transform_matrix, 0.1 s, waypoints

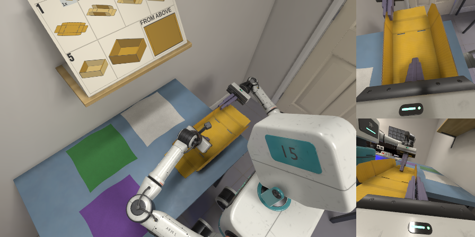R 464 -335 45, 10 99 0, 99 -10 11, 5. L 399 -137 19, -5 -58 -81, -100 9 -1, 0. Base. Camera 183 332 969, 36 -41 -84, -73 -69 2
right matrix: -0.108 0.989 0.100 0.464 0.010 -0.100 0.995 -0.335 0.994 0.108 0.001 0.045; gripper: 0.005
left matrix: -0.075 -0.996 -0.047 0.399 -0.809 0.088 -0.582 -0.137 0.584 -0.006 -0.812 0.019; gripper: 0.000
base: 0.000 0.000 0.000

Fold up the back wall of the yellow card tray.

right matrix: -0.288 0.953 0.091 0.456 0.027 -0.087 0.996 -0.333 0.957 0.289 -0.001 0.043; gripper: 0.007
left matrix: -0.073 -0.996 -0.044 0.400 -0.815 0.085 -0.573 -0.137 0.575 -0.006 -0.818 0.012
base: -0.001 0.000 0.000
